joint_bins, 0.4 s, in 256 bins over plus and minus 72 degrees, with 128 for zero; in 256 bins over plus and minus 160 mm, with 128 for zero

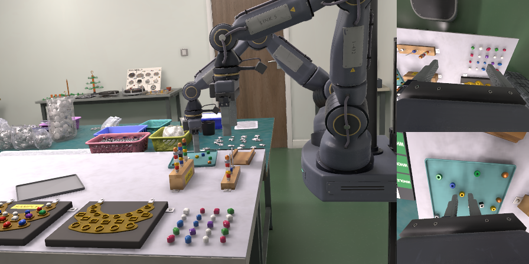R joints -19 52 -19 76 -6 55 -5, 567 -144 898, 0 0 -100, -27 96 0, 22. L joints -6 0 -14 105 -21 73 -2, 363 330 1079, 0 0 -100, 0 100 0, 110. Torso joints 525. Base. Camera 208 1390 1297, 22 -95 -21, -98 -20 -8

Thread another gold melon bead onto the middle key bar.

129 129 128 128 128 128 127 52 128 128 128 128 128 128 128 255 128 128 128 128
